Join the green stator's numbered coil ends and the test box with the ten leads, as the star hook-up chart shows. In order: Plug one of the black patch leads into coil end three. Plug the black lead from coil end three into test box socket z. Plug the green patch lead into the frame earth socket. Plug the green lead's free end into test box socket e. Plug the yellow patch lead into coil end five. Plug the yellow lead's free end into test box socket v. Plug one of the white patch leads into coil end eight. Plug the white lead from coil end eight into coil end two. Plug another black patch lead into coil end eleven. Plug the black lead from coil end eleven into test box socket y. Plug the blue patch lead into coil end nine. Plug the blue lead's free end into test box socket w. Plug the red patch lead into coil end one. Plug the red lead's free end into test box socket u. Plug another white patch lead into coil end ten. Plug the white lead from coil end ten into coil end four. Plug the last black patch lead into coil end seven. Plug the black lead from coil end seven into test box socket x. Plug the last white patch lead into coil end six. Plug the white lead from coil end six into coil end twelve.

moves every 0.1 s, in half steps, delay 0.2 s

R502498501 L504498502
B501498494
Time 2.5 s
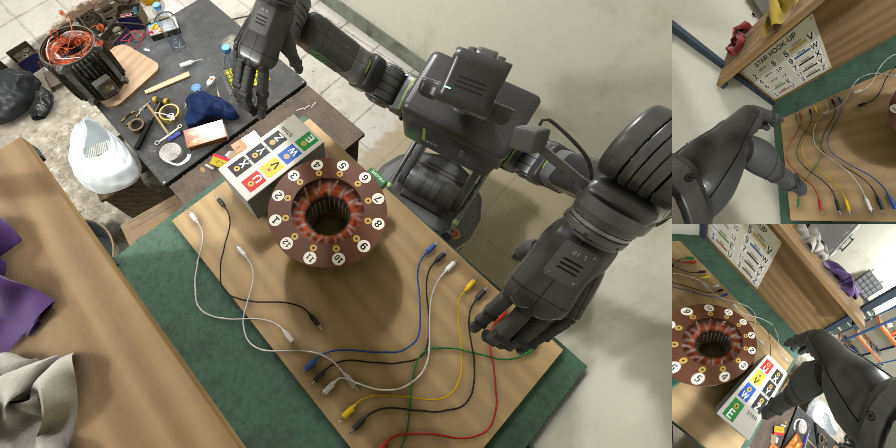C568 R470619359500600500443500418096t515488623i521606624m504606625r487607622l472604602e468631425 L549615268500600500557500582096t515512623i521394624m504394625r487393622l472396602e612624306

B505493480
R501498503 L499498502 B509486460
B512480445
B513477438
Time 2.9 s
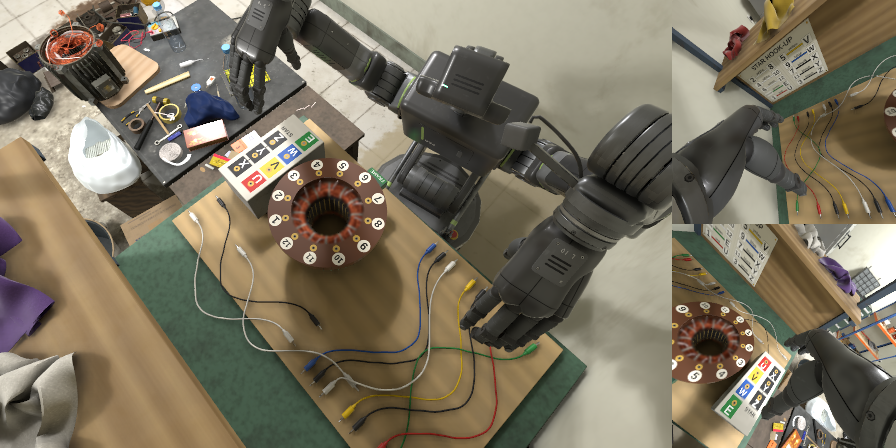C568 R467618363500600500440500420096t515488623i521606624m504606625r487607622l472604602e467631428 L543614270500600500560500580096t515512623i521394624m504394625r487393622l472396602e608624306

B513478441
B511482451
B507489470
hold
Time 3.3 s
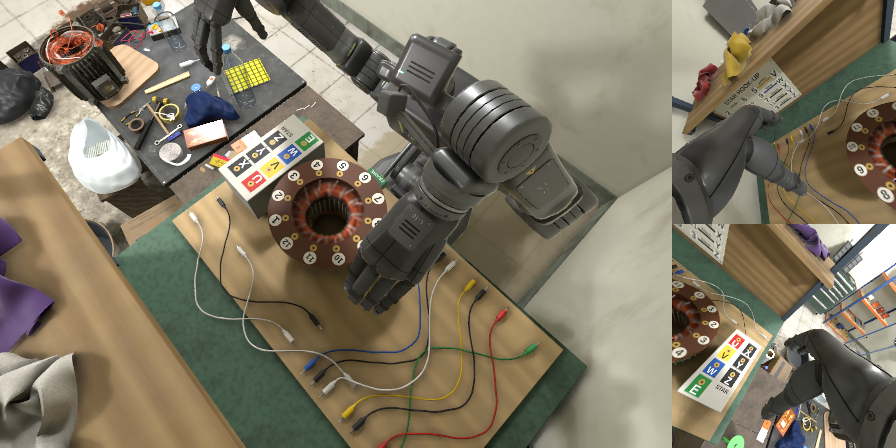C568 R448619386501600500428500431096t515488623i521606624m504606625r487607622l472604602e461631449 L507615282501600500572499569096t515512623i521394624m504394625r487393622l472396602e580624305

hold
hold
hold
hold
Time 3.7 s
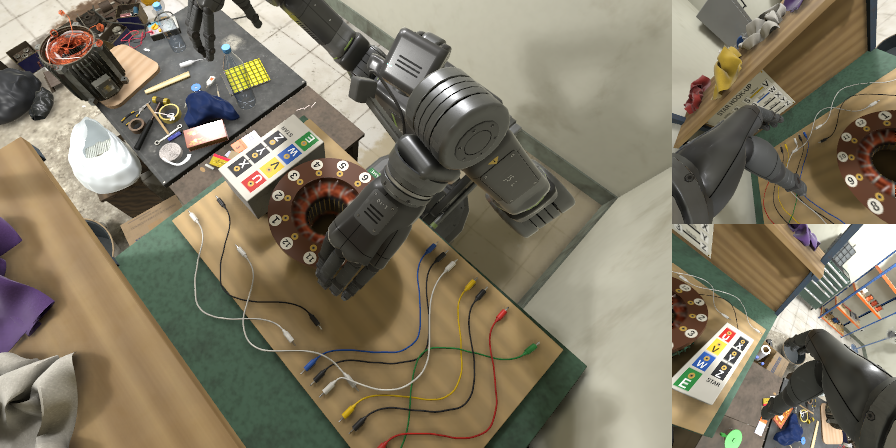C568 R447618391500600500425500433096t515488623i521606624m504606625r487607622l472604602e460631456 L502614284500600500575500567096t515512623i521394624m504394625r487393622l472396602e572624306

hold
hold
hold
L504498500
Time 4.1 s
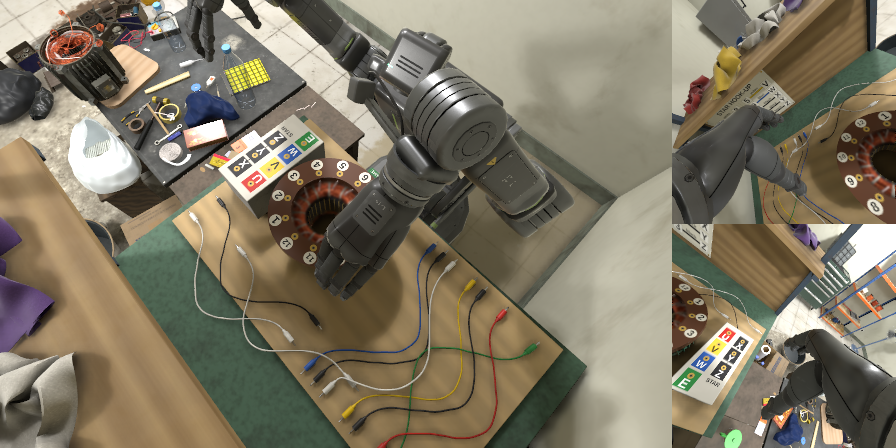C568 R446619391500600500425500433096t515488623i521606624m504606625r487607622l472604602e460631456 L501615284500600500575500567096t515512623i521394624m504394625r487393622l472396602e571624306

Li499500500m500504500
Li498500500m500524497r500516501l500505502
Li496500500m501551480r500543492l502529507
Li495500500m502555456r502562465l506558491
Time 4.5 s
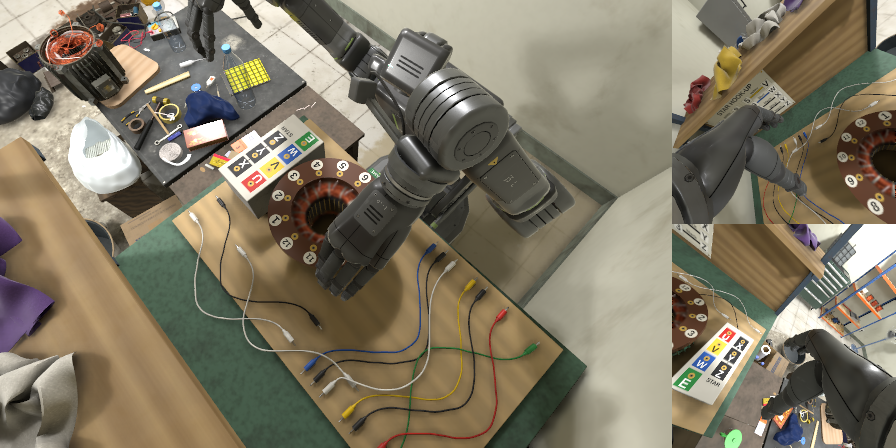C568 R446619391500600500425500433096t515488623i521606624m504606625r487607622l472604602e460631456 L501615284500600500575500567096t515512623i520394624m504401625r488397622l472397603e571624306

Lm502534456r503548448l507558463
Lm501512473l505533455
Ll501507467
Lm500501495l500500489
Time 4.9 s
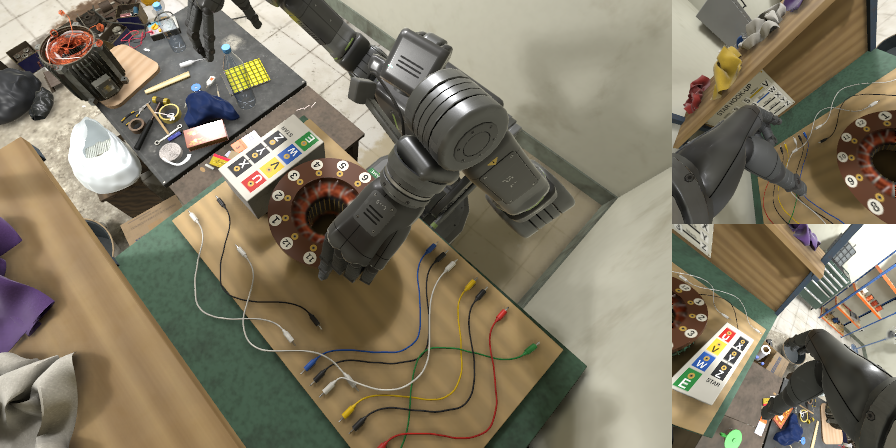C568 R446619391500600500425500433096t515488623i521606624m504606625r487607622l472604602e460631456 L501615284500600500575500567072t515512623i516396624m506455581r490459580l479460582e571624306

Lr500499495l500500495
Ri499500500m500496500
R502498501i497500500m500476497r500484501l500495502
Ri496500500m501449480r500456492l502471507
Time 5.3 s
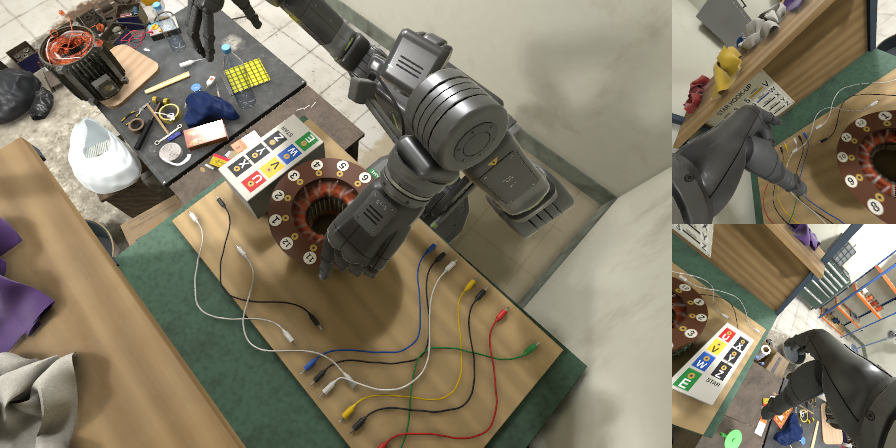C568 R446619391500600500425500433096t515488623i521606624m504606625r487607622l472604602e460631456 L501615284500600500575500567071t515512623i515396624m506456574r490460567l478461560e571624306

Ri495500500m502445456r502438465l506442491
Rm502466456r503452448l507442463
Rm501488473r502478457l505467455
Rl501493467
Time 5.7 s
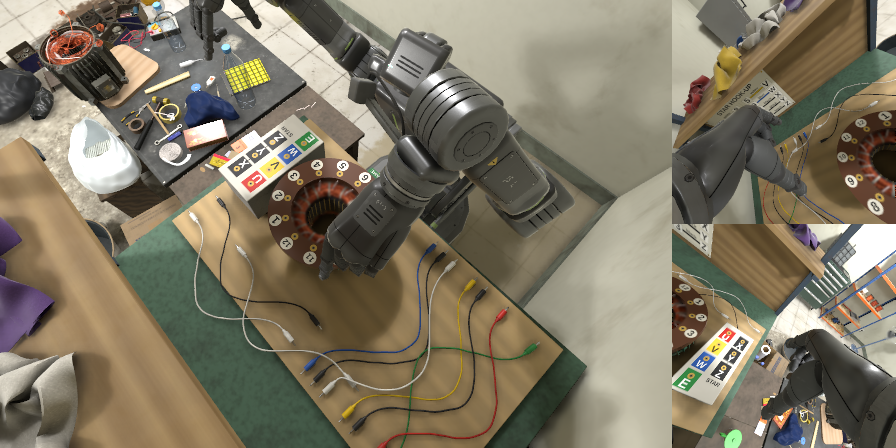C568 R446619391500600500425500433074t515488623i516605624m505549594r488550601l475558603e460631456 L501615284500600500575500567071t515512623i515396624m506456574r490459566l478461560e571624306

Rm500499495r500500495l500500489
Rr500500498l501500498
Rr500500498l500500498
R504496500 L504496502
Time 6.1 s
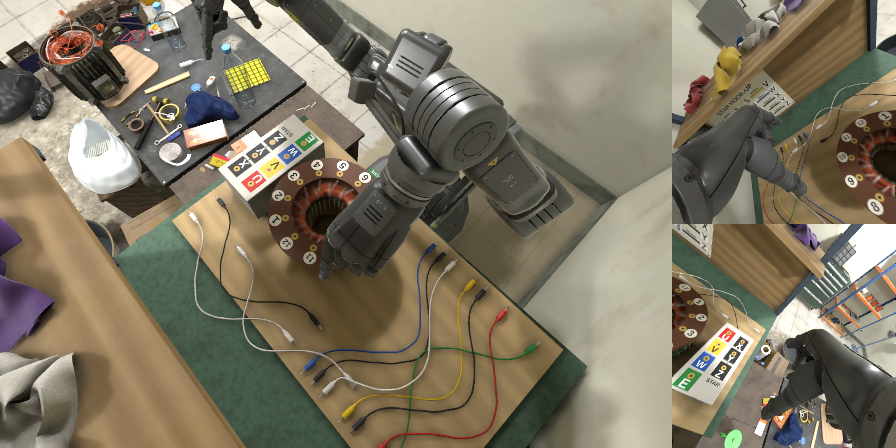C568 R446619391500600500425500433072t515488623i515605624m506544575r490539569l479538562e460631456 L501615284500600500575500567071t515512623i515396624m506456574r490459566l478461560e571624306

R505488503r500500498l500500498e502492501 L505488503e494498499
R509474505499500502500r500501499e504480502 L508474506499500502500e491488500
R510460507r500501499e504466505 L510458507e491476504
R509452505499500502500e505458503 L511450506e489464508
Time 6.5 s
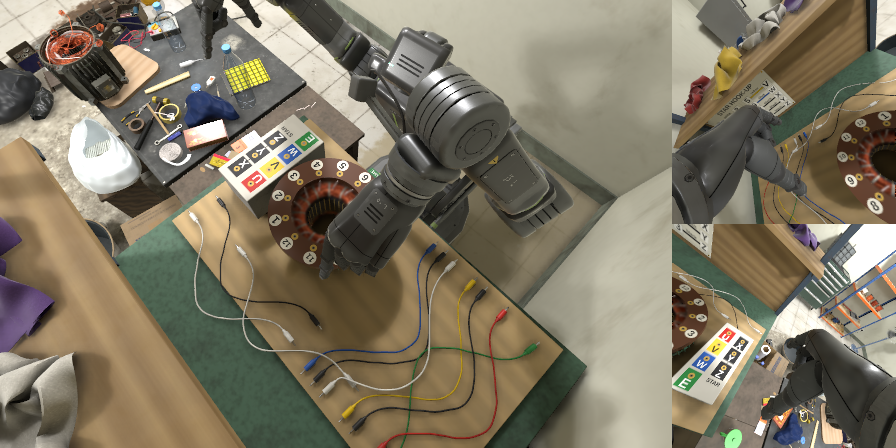C568 R446617391500600500425500433072t515488623i515605624m506544574r490539567l478539560e460630456 L501613284500600500575500567071t515512623i515396624m506456574r490459566l478461560e571624306

R507444504e505450498 L507444504e487456516
R504438502e508448493 L504440502e484450526
R503442499e510448494 L500442500497500501500e488448527
R501454498e507456499 L500454500e495456518
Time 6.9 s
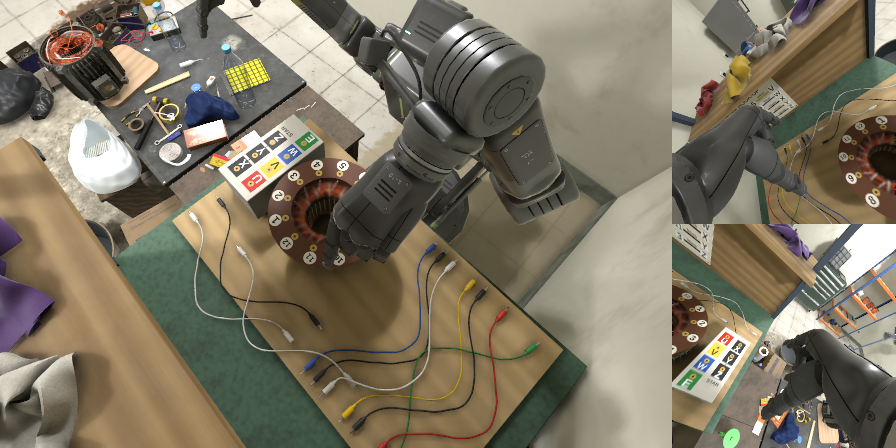C568 R448607392499600499425499433072t515488623i515605624m506544574r490540566l479539560e461622457 L503602286499600500575501566071t515512623i515396624m506456574r490459566l478461560e569617308

R501458498e505458503 L501460498500500500500e496458516
R501454498e507456504 L503456499e494454520
R502454501e507454504 L503454499e495452522
R502454501e508456502 L503454499e495452522
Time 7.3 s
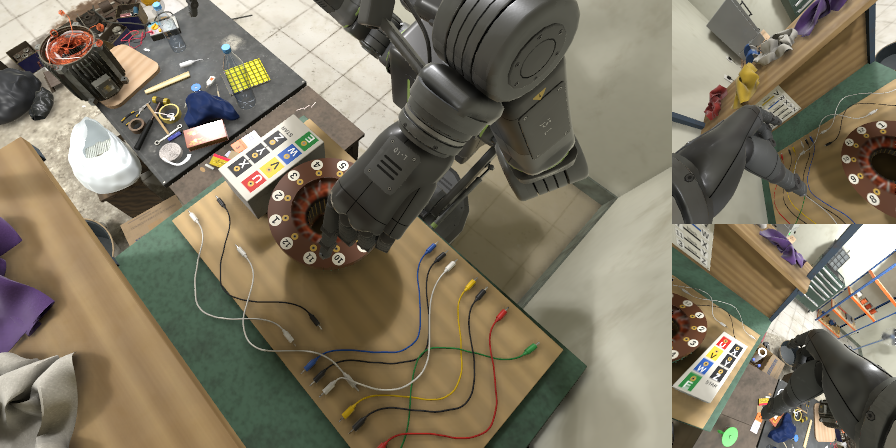C568 R447597392499600500425499433072t515488623i515605624m506544574r490540566l479539560e463612456 L503592286499600499575501566071t515512623i515396624m506456574r490459566l478461560e568607313

R503454499e507456499 L500456500e494452524
R501454498e507456499 L501456498e495452527
R501458498e507458504 L501460498e496454520
R501460498e506458501 L501458498e495452527
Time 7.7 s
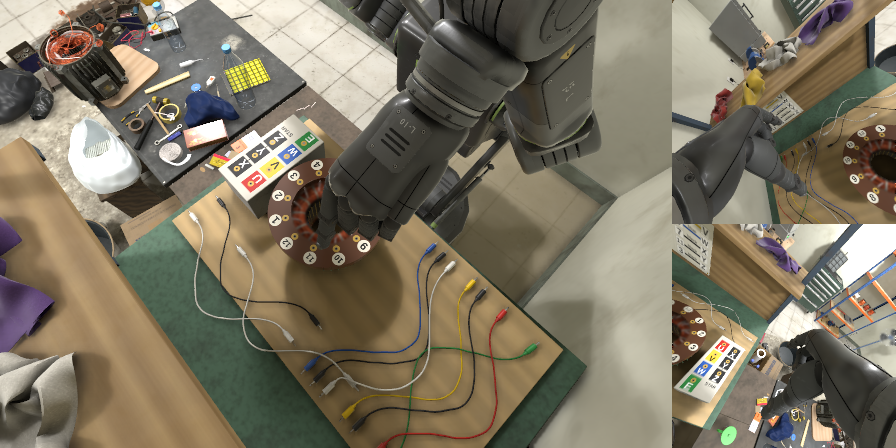C568 R447588392499600499425499433072t515488623i515605624m506544574r490540566l479539560e465602456 L502583286499600500575501566071t515512623i515396624m506456574r490459566l478461560e567597318

R501460498e506458501 L501460498e495452527
R501458498e505460498 L500460500e493448535
R500460500500500500500e505460498 L501462498500500500500e491448538
R501460498e505460498 L501462498e489442551
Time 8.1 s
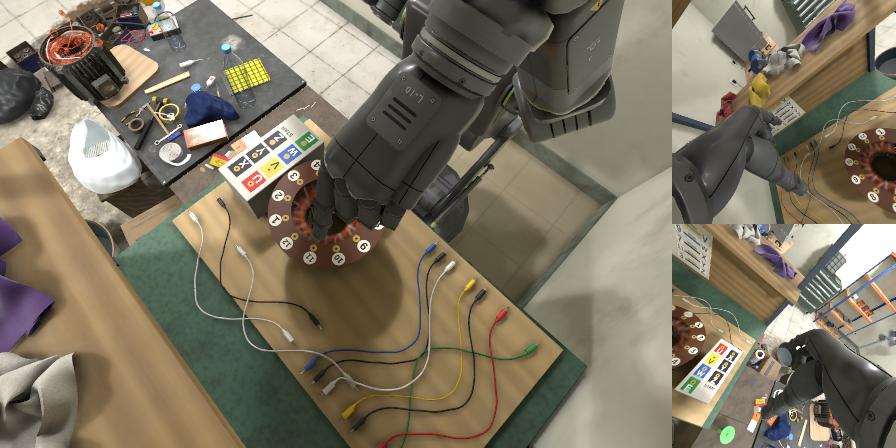C568 R447579392499600500425499433072t515488623i515605624m506544574r490540566l479539560e467591457 L502574285499600500575501566071t515512623i515396624m506456574r490459566l478461560e566584325

R501462498e504462497 L499464497e493444544
R501470498500500500500e500466500 L501470498e499460511
R500480496e497476501 L500480496501500498500e500478491
R500492496501500498500 Le497490496
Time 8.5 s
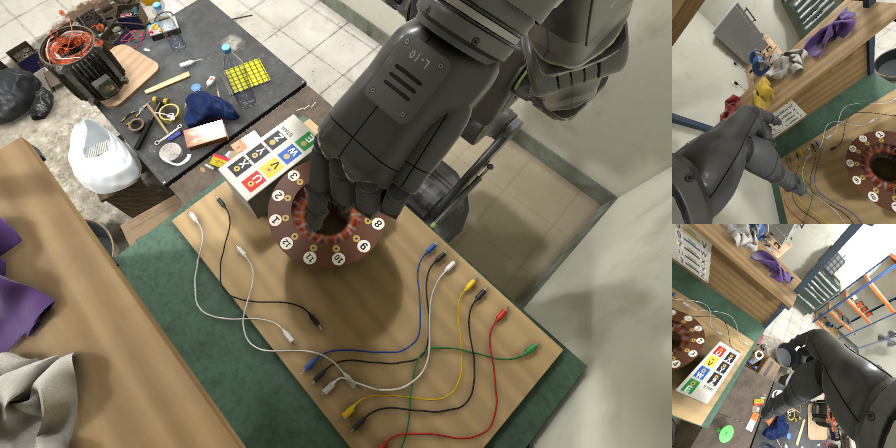C568 R446572392500600500425500433072t515488623i515605624m506544574r490540566l479539560e468585456 L501568285500600500575501566071t515512623i515396624m506456574r490459566l478461560e565575332

hold
hold
L505494503
R506494501
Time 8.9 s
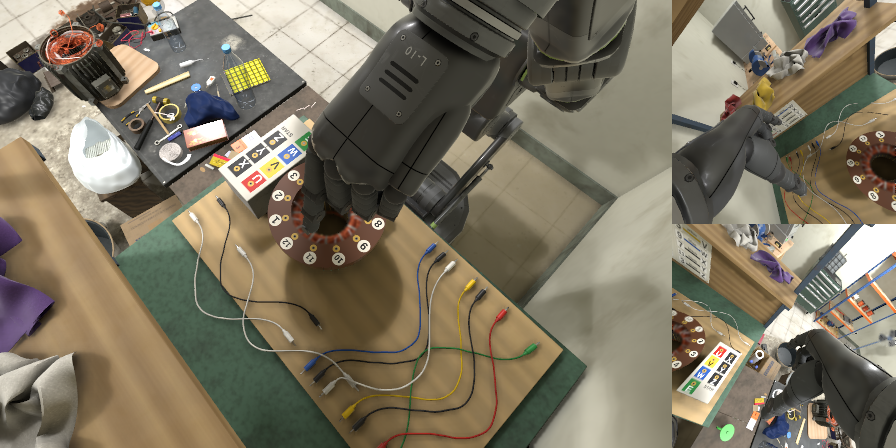C568 R446571391501600500425501433072t515488623i515605624m506544574r490540566l479539560e467582457 L501567284501600501575499566071t515512623i515396624m506456574r490459566l478461560e564572332

hold
hold
hold
L501500498501500503500
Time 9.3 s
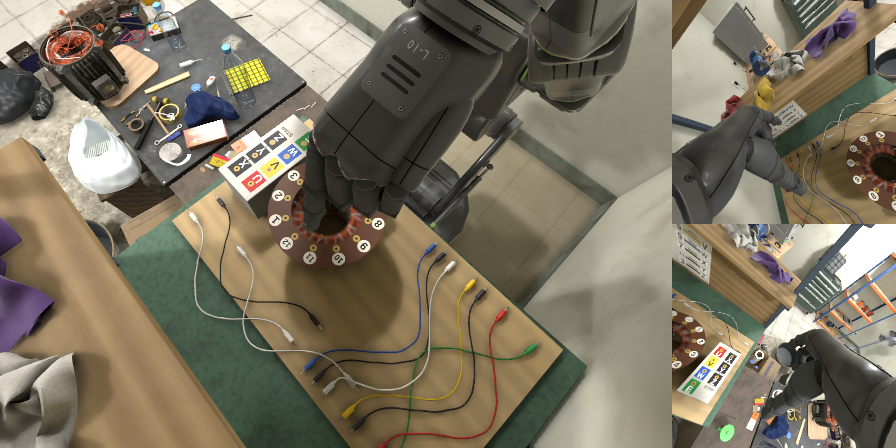C568 R446571391501600500426500433072t515488623i515605624m506544574r490540566l479539560e467582457 L501567284500600500575500566071t515512623i515396624m506456574r490459566l478461560e564572332

L500500496502502505500
L501500489504506509500e509512475
R504496500 L502502483507508513500e513516466
L503502477509508518500e517524455
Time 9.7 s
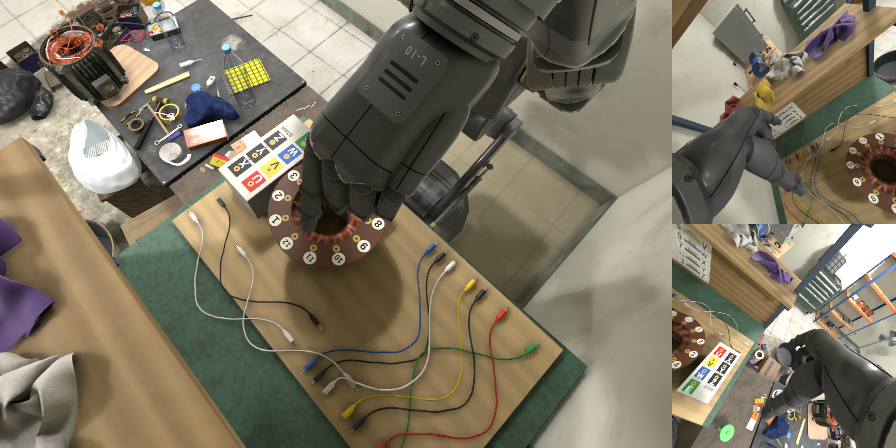C568 R446571391501600500426501433072t515488623i515605624m506544574r490540566l479539560e467582456 L500567284498600501576501565071t515512623i515396624m506456574r490459566l478461560e565573330

L504502475511510522500e522534446
L510502472512512524500
L519506467511512526500
L528514460511512526500
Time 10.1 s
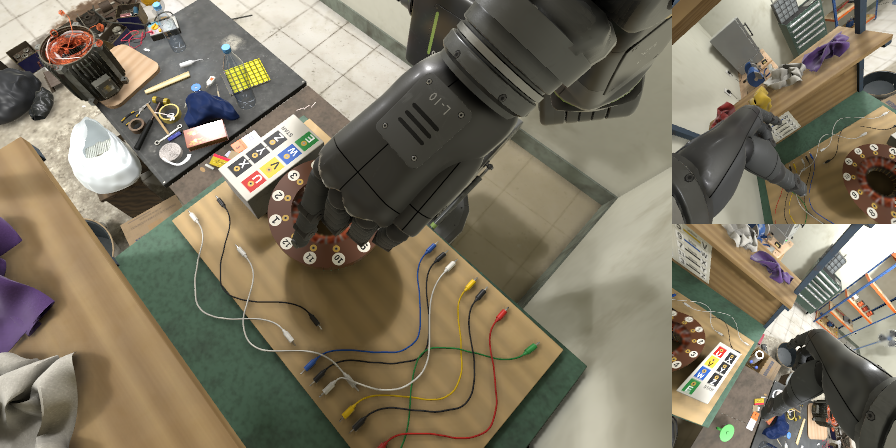C568 R446571391501600500426501433072t515488623i515605624m506544574r490540566l479539560e467582456 L500568279484598509580508560071t515512623i515396624m506456574r490459566l478461560e569580318

L538524454508512527500e548572421
L546536452503512524500e559580422
L555548455500512521500e565590428
L561556462498512517500e567588438
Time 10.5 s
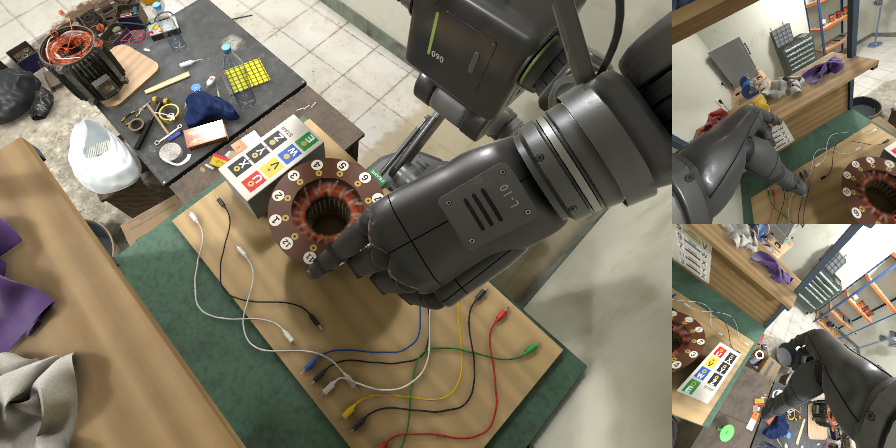C568 R446571391501600500426501433072t515488623i515605624m506544574r490540566l479539560e467582456 L504571271469594516582518554071t515512623i515396624m506456574r490459566l478461560e575590307

L563566470495512513500e577594448
L564584477490512506500e586592457
L561612482486514497500e592596467
L555636490483516489500e591592478
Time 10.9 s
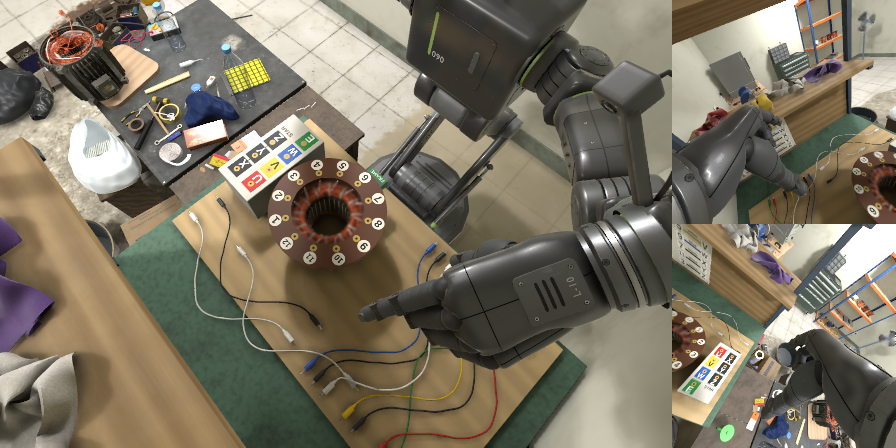C568 R446571391501600500426501433072t515488623i515605624m506544574r490540566l479539560e467582456 L518587263460590515584529546071t515512623i515396624m506456574r490459566l478461560e595614291

L549646501484520483500e593580490
L545646513486522479500e590566500
L544634523488522480500e585550506
L545624530491522479500e576542510
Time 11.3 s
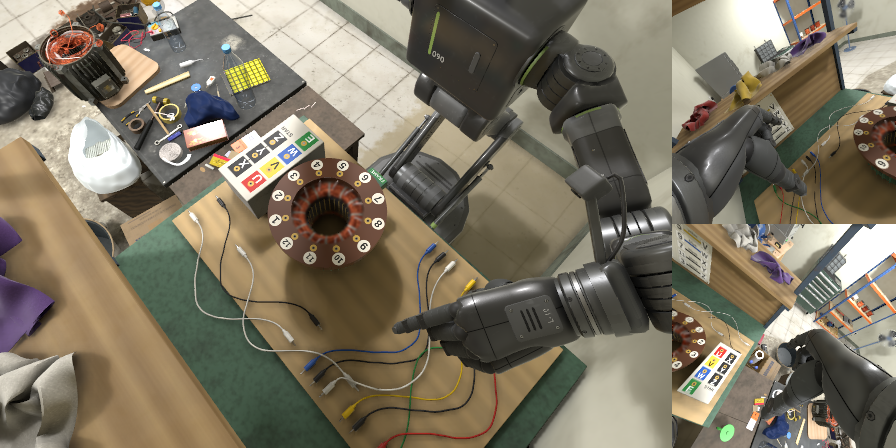C568 R446571390501600500426501433072t515488623i515605624m506544574r490540566l479539560e467582456 L529616262471595509592525531071t515512623i515396624m506456574r490459566l478461560e614630288

L542606536494520481500e568528513
L536588535497518485500e556520514
L531570532499514488500e545512513
L525552526500510491500
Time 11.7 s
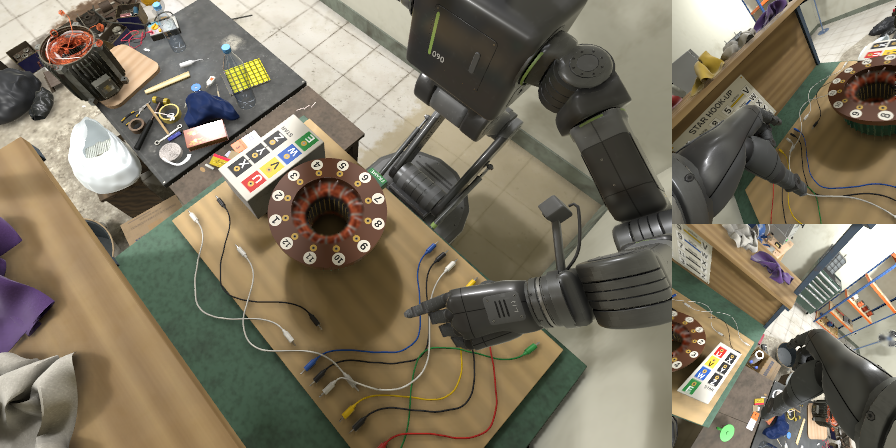C568 R446571390501600500426501433072t515488623i515605624m506544574r490540566l479539560e467582456 L537637267484598507597515518071t515512623i515396624m506456574r490459566l478461560e626636290

L518532518499506493500
L508512511
L502500505501502498500
hold
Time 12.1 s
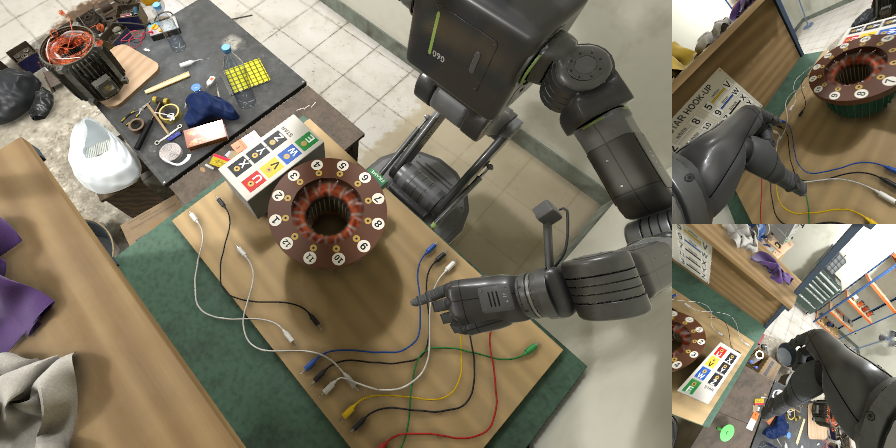C568 R446571390500600500426501433072t515488623i515605624m506544574r490540566l479539560e467582456 L541647271490599507599509512071t515512623i515396624m506456574r490459566l478461560e633638293

hold
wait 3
L500494504
hold
hold
